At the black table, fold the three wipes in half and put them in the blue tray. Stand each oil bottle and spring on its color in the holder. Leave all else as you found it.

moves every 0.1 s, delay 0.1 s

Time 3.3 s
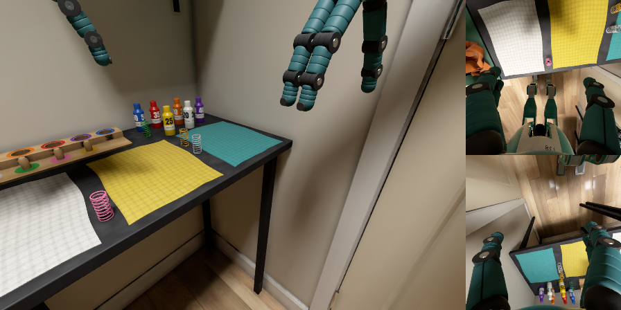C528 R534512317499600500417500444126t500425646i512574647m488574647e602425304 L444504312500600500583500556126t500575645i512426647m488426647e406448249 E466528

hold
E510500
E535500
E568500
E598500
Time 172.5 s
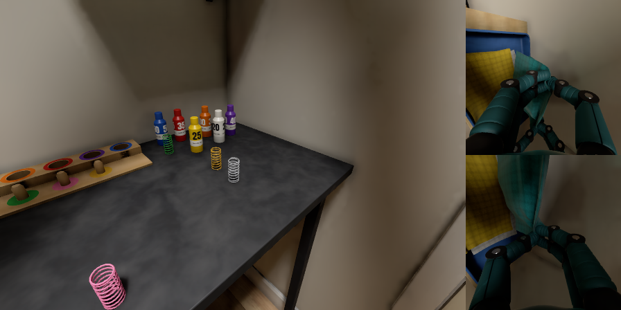C529 R480412377447562557458421546000t500485642i512496642m488495644e551424302 L455412353447562558458421545000t500513643i512502643m488502645e451407262 E486529

hold
hold
hold
hold
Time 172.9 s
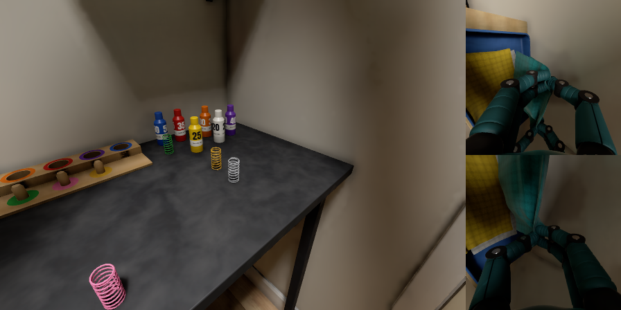C529 R480412377447562557458421546000t500485642i512496642m488495644e551424302 L455412353447562558458421545000t500513643i512502643m488502645e451407262 E486529

hold
hold
hold
R500501500 L500502499
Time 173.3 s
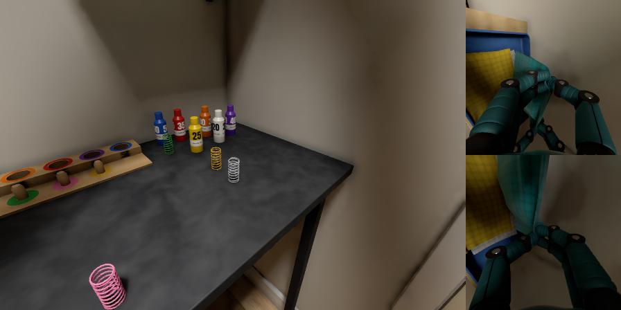C529 R480412377447562558458421546000t500485642i512496642m488495644e551424302 L455412353447562558458421545000t500513643i512502643m488502645e451407262 E486529

R500502500500500499500 L501505499499500499500
R500502500499500499500 L501508499
R500503500498500498500 L501509499498500499500
R500503501498500498500 L500508499498500498500
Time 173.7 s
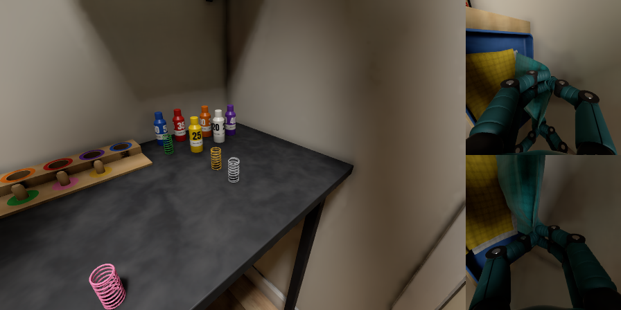C529 R480413377447563557457422546000t500485642i512496642m488495644e551424302 L455414353447563557457422546000t500513643i512502643m488502645e449407262 E486529

R499503501498500498500 L500507500498500498500
R498503502 L499506501
R496503503500500500500 L498505502
R495502505 L496503504
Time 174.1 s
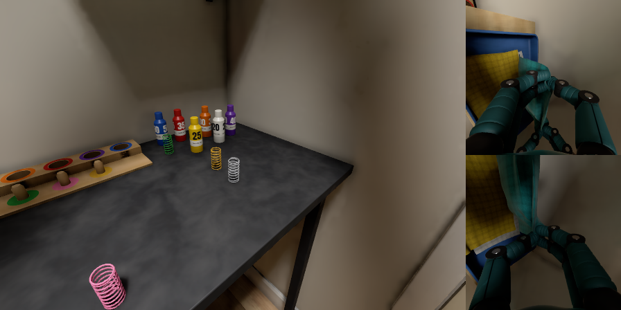C529 R480414377449566555455425548000t500485642i512496642m488495644e548423300 L455417353448565556456424548000t500513643i512502643m488502645e448408263 E486529

R495502507501500501500 L495502506501500500500
R495501506 L495502506
R496501505 L496501504
R497500502 L498500502500500501500
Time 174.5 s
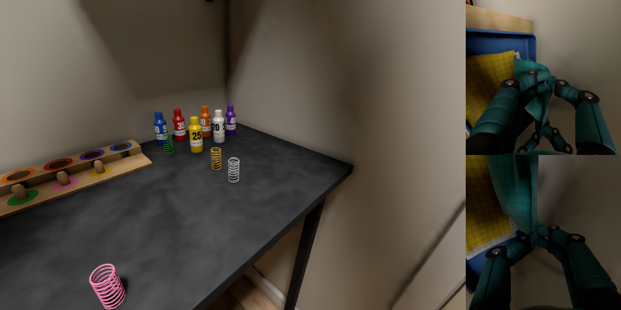C529 R478415380448565556456424547000t500485642i512496642m488495644e545423300 L453418355448565556456424547000t500513643i512502643m488502645e448409263 E486529

hold
R500500500
hold
hold
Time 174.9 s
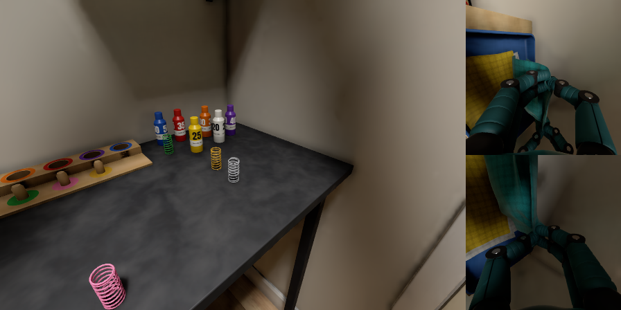C529 R477415380448565556456424547000t500485642i512496642m488495644e543422299 L453419356448564556456424547000t500513643i512502643m488502645e448409264 E486529

hold
R500500500
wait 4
R501501498 L502501498
R503502497499500499500 L503502497499500499500
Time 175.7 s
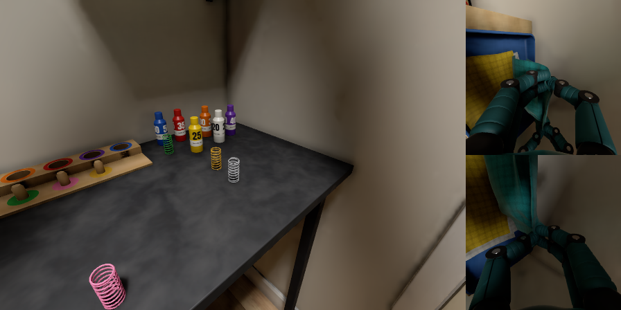C529 R477415380448564556456424547000t500485642i512496642m488495644e543422299 L453419355448564556456424547000t500513643i512502643m488502645e448409264 E486529

R505504496 L505503495
R505505494499500499500 L505504494499500499500
R506507494498500498500 L505505494498500498500
R506507493497500498500 L506507494497500497500
